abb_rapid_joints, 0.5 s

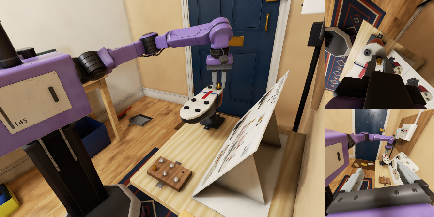R joints 133 79 63 129 11 -55 99, 364 -90 1174, -6 99 -15, 90 12 41, 94. L joints 130 83 55 78 53 119 -107, 454 594 965, 0 0 -100, 87 49 0, 24. Torso joints 689. Camera 827 -36 1293, -67 55 -50, 69 71 -14
T_ROB_R: MoveAbsJ [133.2,79.3,63.4,129.0,10.8,-55.0,99.3], vmax, fine, tool0;
T_ROB_R: g_MoveTo 94.0;
T_ROB_L: MoveAbsJ [130.5,82.7,55.2,78.1,53.1,118.9,-106.8], vmax, fine, tool0;
T_ROB_L: g_MoveTo 23.8;
Set_torso [689.0];

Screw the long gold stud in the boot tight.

T_ROB_R: MoveAbsJ [133.2,79.2,63.4,129.0,10.8,-55.0,99.3], vmax, fine, tool0;
T_ROB_L: MoveAbsJ [124.4,83.2,62.3,78.1,51.6,120.3,-38.2], vmax, fine, tool0;
